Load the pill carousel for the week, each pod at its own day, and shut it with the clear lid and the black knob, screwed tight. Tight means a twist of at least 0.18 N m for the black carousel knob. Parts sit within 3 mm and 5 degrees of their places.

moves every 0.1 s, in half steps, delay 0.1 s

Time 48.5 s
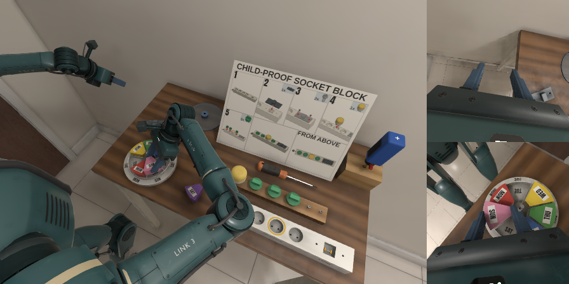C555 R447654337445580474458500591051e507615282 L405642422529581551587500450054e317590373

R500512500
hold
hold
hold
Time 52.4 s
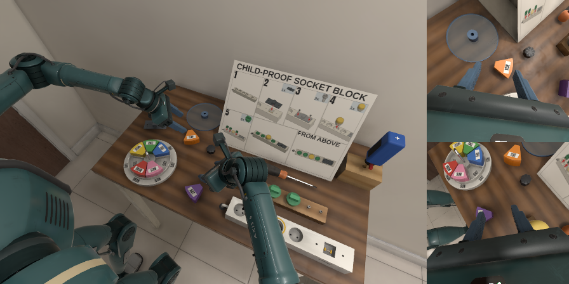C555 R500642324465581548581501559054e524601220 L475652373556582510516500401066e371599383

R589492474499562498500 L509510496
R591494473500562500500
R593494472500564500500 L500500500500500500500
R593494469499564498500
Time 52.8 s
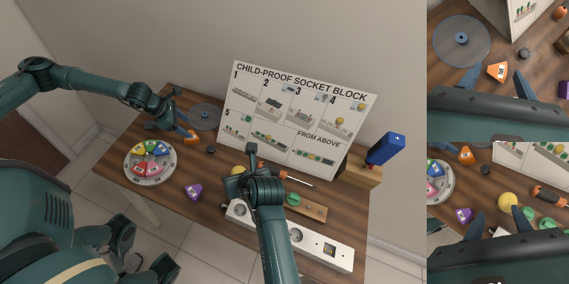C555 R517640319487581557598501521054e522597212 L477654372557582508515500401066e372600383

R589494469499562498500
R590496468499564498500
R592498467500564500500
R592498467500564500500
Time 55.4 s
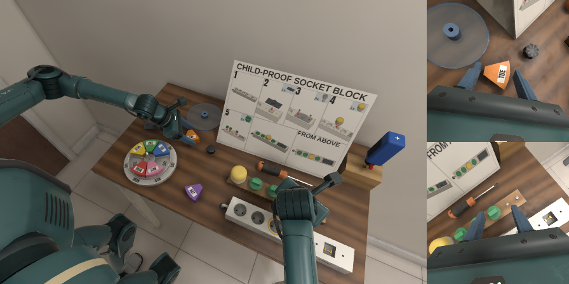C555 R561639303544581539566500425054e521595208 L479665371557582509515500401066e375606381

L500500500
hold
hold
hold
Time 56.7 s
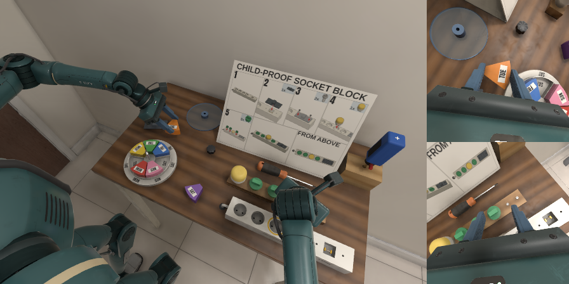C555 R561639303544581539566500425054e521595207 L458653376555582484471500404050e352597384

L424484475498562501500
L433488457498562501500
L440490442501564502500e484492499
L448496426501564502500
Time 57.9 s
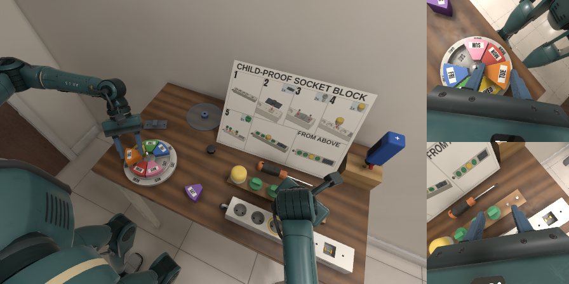C555 R561639303544581539566500425054e521595208 L431654343512582444402500479050e350601383

L500512500
hold
hold
hold
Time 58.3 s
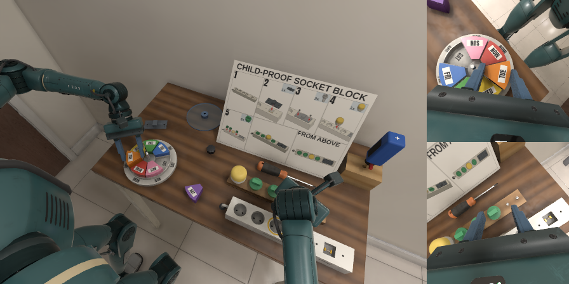C555 R561639303544581539566500425054e521595208 L431657343512582444402500479050e350602383

L500500500500500500490
L500502497
L500502497500498500500
L499502498
L500504500
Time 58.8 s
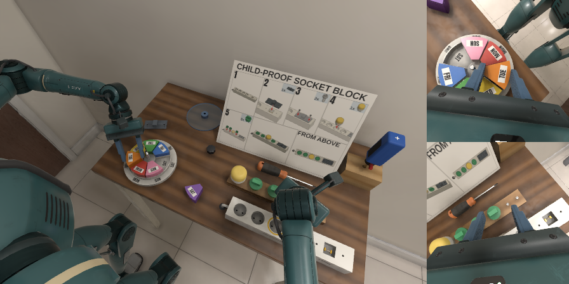C555 R561639303544581539566500425054e521595208 L431657342513582444402500478050e350602383

L500508500
L500510500
L500510500
L500510500
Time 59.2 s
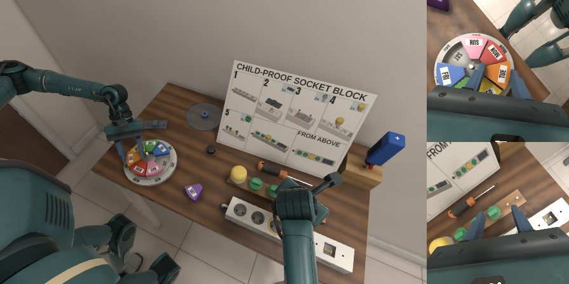C555 R561639303544581539566500425054e521595208 L431659342513582444402500478050e350603382

L500510500
L500510500
L500506500
L500502500500500500514
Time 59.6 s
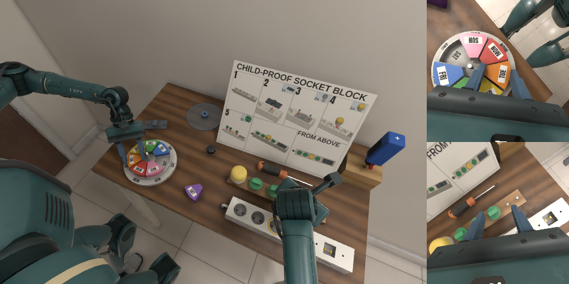C555 R561639303544581539566500425054e521595208 L431661342513582444402500478050e350604382

L500502500501500502504
hold
L500500500500500500500
hold
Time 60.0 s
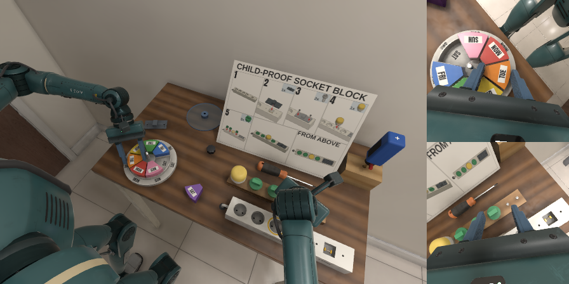C555 R561639303544581539566500425054e521595208 L431661342512582444402500478054e351604382

hold
L500496500
L500488500
L502474499e501482504
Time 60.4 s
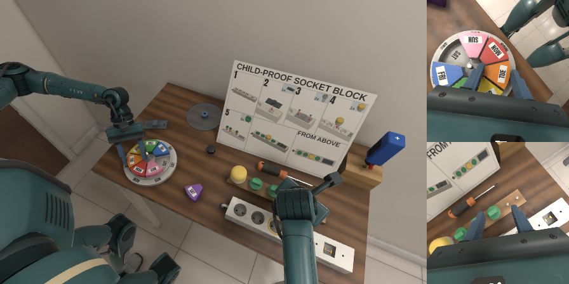C555 R561639303544581539566500425054e521595208 L431661342513582444402500478054e350604382

L505462494500498500500
L519452482500494500500
L534448469500490500500
L551456452500486500500
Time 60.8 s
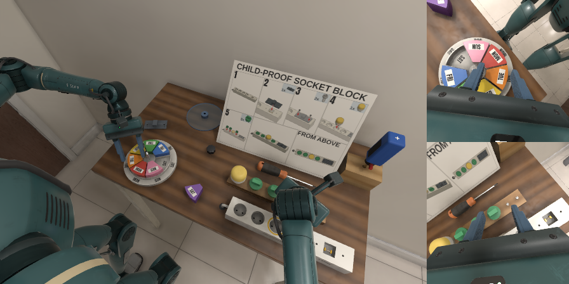C555 R561639303544581539566500425054e521595208 L434652340514582445403500475054e353599384

L566468441498482501512
L579478439499480498500
L586486445499480498500
L590496454500478500500e585494489
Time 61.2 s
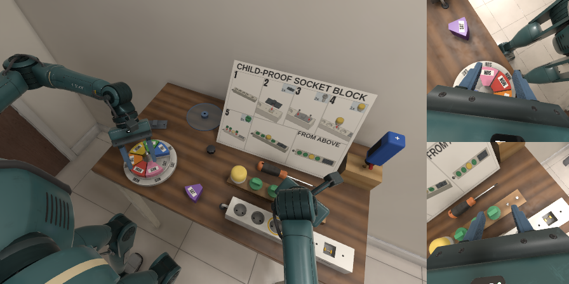C555 R561639303544581539566500425054e521595208 L446646329520582446407500464066e364599384

L594502463500478500500e586494483
L598510473499478498500
L595520479499480498500
L582530484499482498500
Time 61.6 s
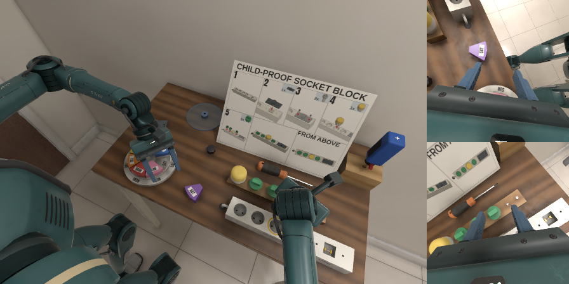C555 R561639303544581539566500425054e521595208 L469647320529582450414499449066e387599379

L565534488500486500500
L540530494502492499500
L522522497
hold
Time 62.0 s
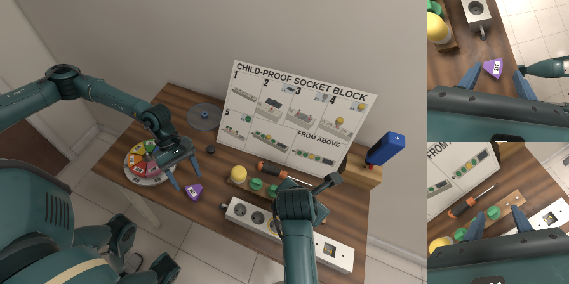C555 R561639303544581539566500425054e521595208 L481653318533582453419500442066e394602374

L501506502500498500500
L500502500
hold
L500500500
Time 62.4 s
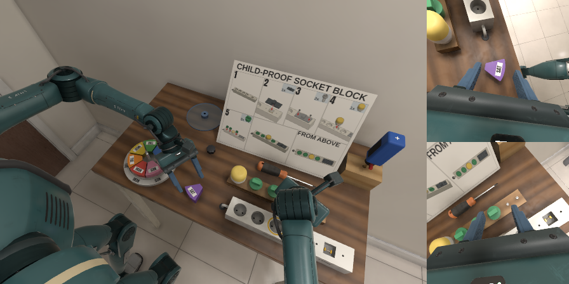C555 R561639303544581539566500425054e521595208 L481654317534582453419500441066e395602374

L503508500
L504518499
L507528495
L508534494
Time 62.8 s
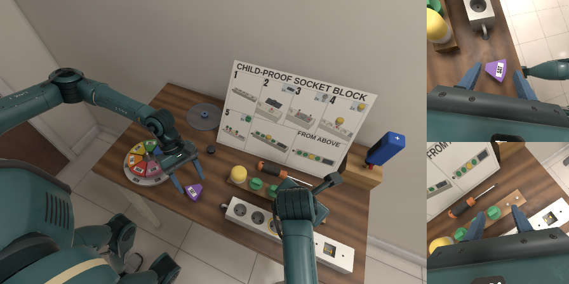C555 R561639303544581539566500425054e521595208 L482657317534582453419500441066e395604373

L508534494
L507528493
L505520494
L504516495
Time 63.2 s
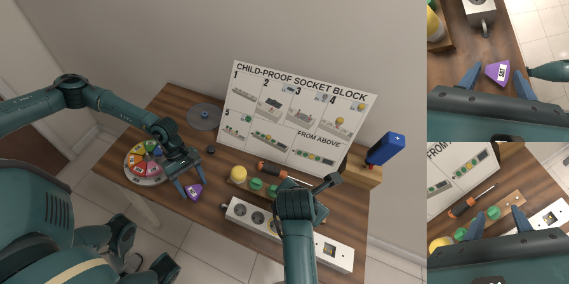C555 R561639303544581539566500425054e521595207 L484663316534582453419500441066e397607371

hold
hold
L500500500
L500500500500500500482
hold
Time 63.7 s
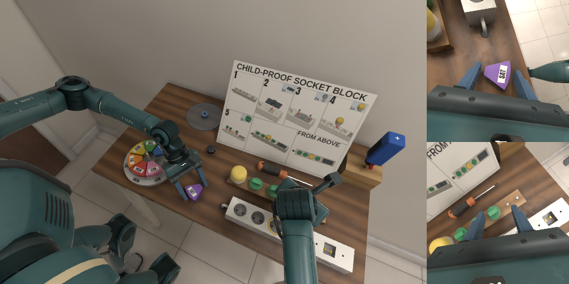C555 R561639303544581539566500425054e521595208 L484665315534582453419500441065e397608371

hold
hold
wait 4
L500494500
L500486503500496500500
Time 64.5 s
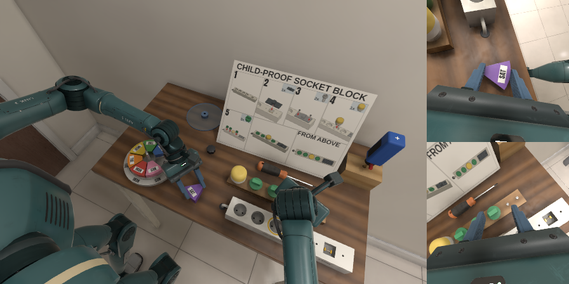C555 R561639303544581539566500425054e521595208 L484665315534582453419500441050e397608371

L498478511500484500500
L495476521500470500500
L492478530500454500500
L489480537500444500500
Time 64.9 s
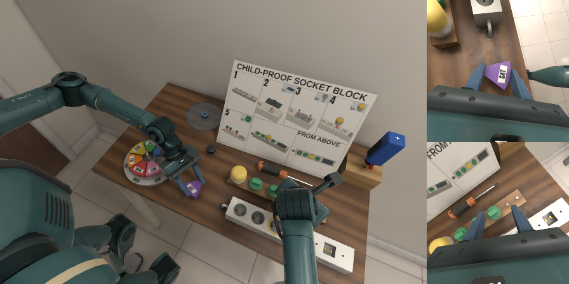C555 R561639303544581539566500425054e521595208 L483660318541582459429500429050e393604375

L489482540500440500500
L486486539500438500500
L483486539498438501500
L480488538498438501500
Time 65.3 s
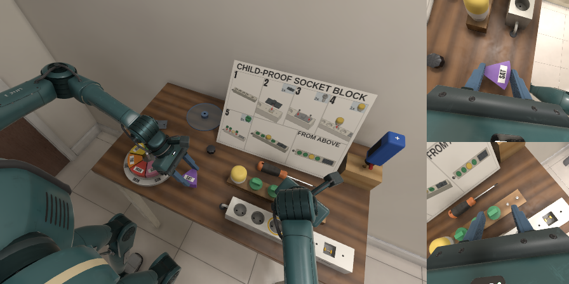C555 R561639303544581539566500425054e521595207 L481657326553582478462500408050e389601377

L479490537500436500500
L477490533500436500500
L475490530500438500500e507508495
L471492528500438500500
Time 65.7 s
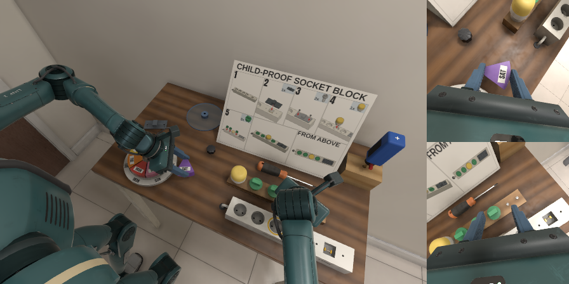C555 R561639303544581539566500425054e521595207 L476654334557582507513500401050e386604378

L470492526500438500500
L466492524498438501500
L463494521500438500500
L461496518500436500500e527512483
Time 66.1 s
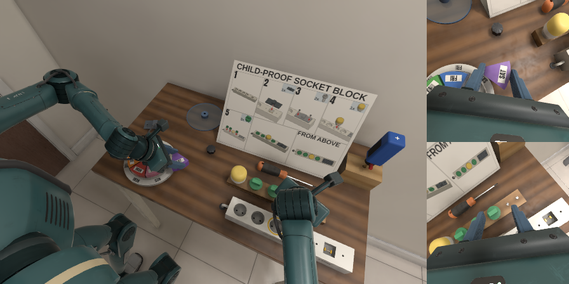C555 R561639303544581539566500425054e521595208 L469652340548582531555499417050e390607375

L459496514500438500500e534482489
L458496513498438501500e537456494
L456498511501440502500e537450494
L460502509501444502500e536454489
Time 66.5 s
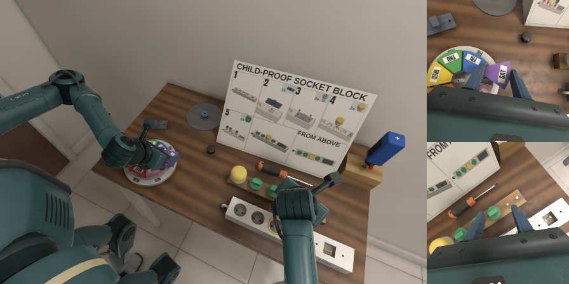C555 R561639303544581539566500425054e521595208 L460651343529582549587499450050e397601373

L467510506500456500500e526464492
L476516504500468500500e519478492
L490522502500484500500e513488494
L497522500e508490497
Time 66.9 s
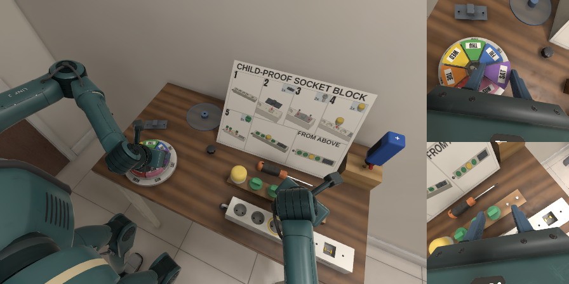C555 R561639303544581539566500425054e521595208 L454654345513581556597500477050e401596372

L500518500e504488499
L500510500e503488500
Le503496498
hold
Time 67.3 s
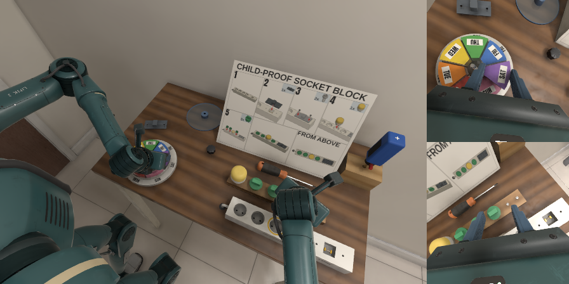C555 R561639303544581539566500425054e521595208 L454657345513582556597500478050e402594372

hold
L500502500
L500502500500500500490
L498500504500502500500
L497498507
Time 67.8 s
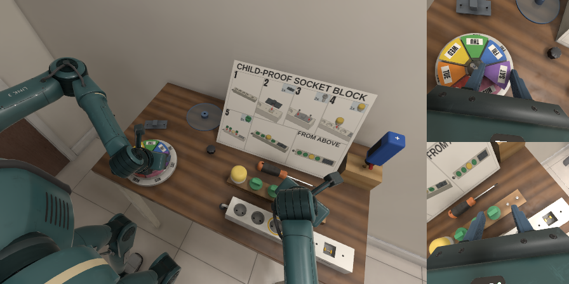C555 R561639303544581539566500425054e521595208 L454657345513582556597500477050e401594372

L499500506500502500500
L500502503
L500506500
L500508500
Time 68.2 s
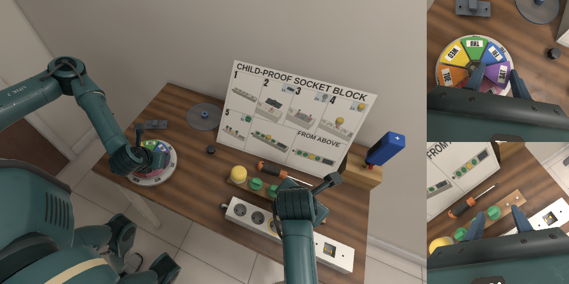C555 R561639303544581539566500425054e521595207 L453657346514582556597500476050e401594372

L500510500
L500510500
L500510500
L498510501
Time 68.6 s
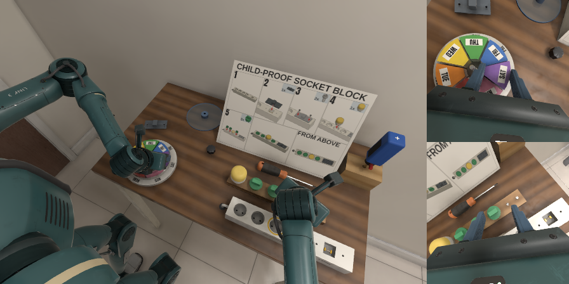C555 R561639303544581539566500425054e521595207 L454659346514582556597500476050e401595372

L498508501
L498506501500500500514
L500504500500500500504
hold
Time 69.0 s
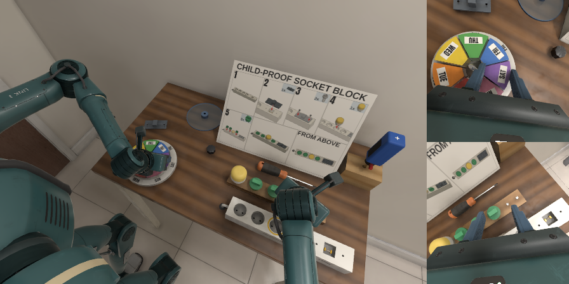C555 R561639303544581539566500425054e521595207 L454661346515582556597499476055e401596372

L502500499
L503498500
hold
L500500500
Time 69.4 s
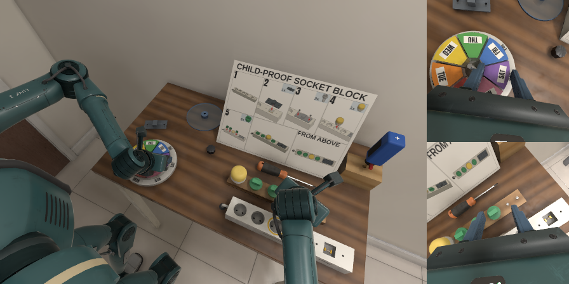C555 R561639303544581539566500425054e521595208 L454661346514582556597500476054e401596372

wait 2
L500494500
L500488500
L502474503500502500500
L507464510
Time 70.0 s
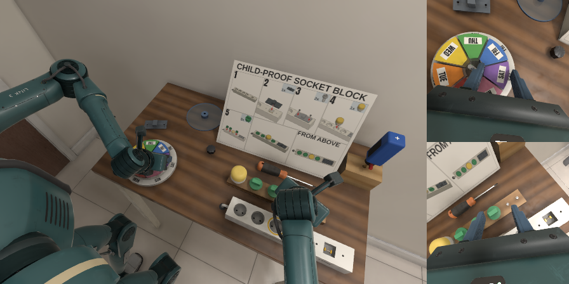C555 R561639303544581539566500425054e521595208 L454659346514582556597499476054e401594372

L518460529501506502500
L531466547501510502500
L546476568500514500500
L554488580500516500496
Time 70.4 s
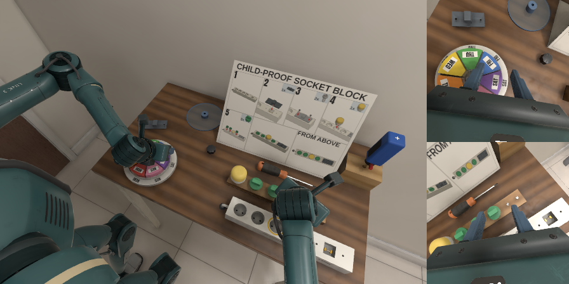C555 R561639303544581539566500425054e521595208 L458652351516581556596500472054e399590374

L558496586502518499500
L559500588502518499500e484488509
L558504589502518499500
L559506588502520499500
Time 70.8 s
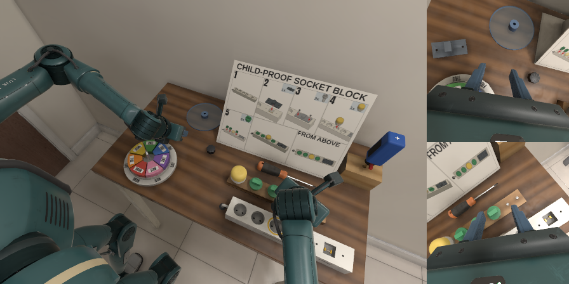C555 R561639303544581539566500425054e521595207 L471651372524581553591501459050e394587377

L557512585500520500500
L557514585500518497500
L550520575500516497500
L543526561502514499500
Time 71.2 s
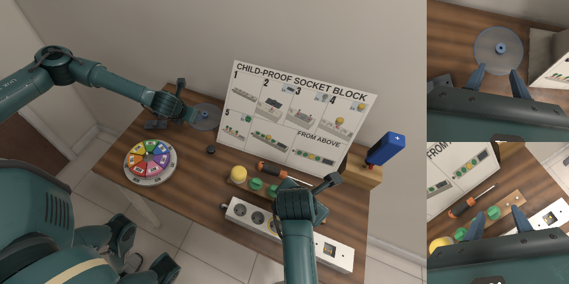C555 R561639303544581539566500425054e521595207 L484653390531581550585500447050e395590376

L529524538
L515518518
L505510507500502500500
hold
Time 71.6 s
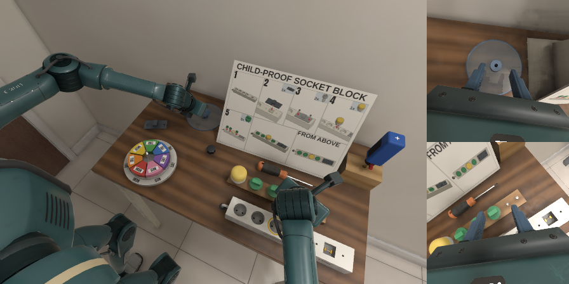C555 R561639303544581539566500425054e521595208 L489658397533581549582501443050e398593374

L500502500
hold
L502502499
L502508503
L502518510
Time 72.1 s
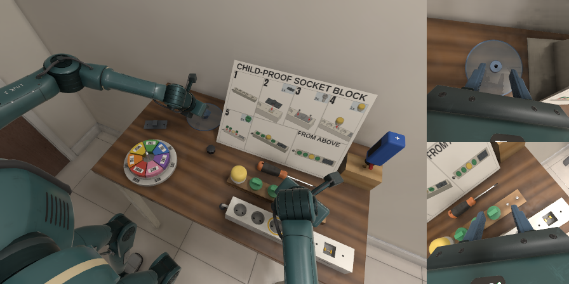C555 R561639303544581539566500425054e521595208 L489658397533581549582501443050e398593374

L503528515
L506532515
L508532514
L508530511
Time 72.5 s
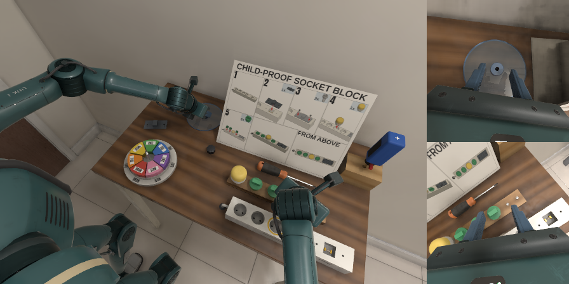C555 R561639303544581539566500425054e521595208 L490663400533581549582501443050e399596373

L506522508
L503514505
L501508502
hold
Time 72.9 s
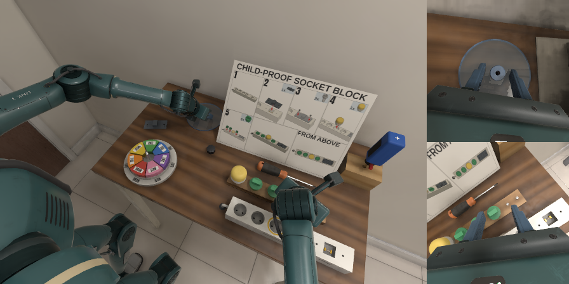C555 R561639303544581539566500425054e521595208 L491668402533581549582501443050e402600371

hold
L501500502500500500476
hold
L500500500
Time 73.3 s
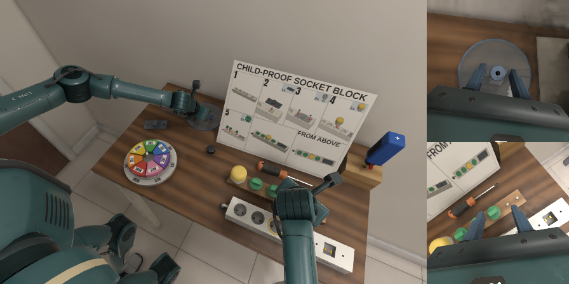C555 R561639303544581539566500425054e521595208 L491668402534581549582501443044e402600371

hold
hold
hold
L500494500
L499486498e498484504
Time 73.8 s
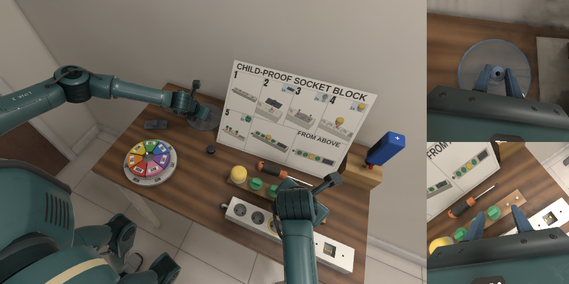C555 R561639303544581539566500425054e521595208 L491668402533581549582501443029e401599371

L491468491
L481454479
L466444463
L454442449
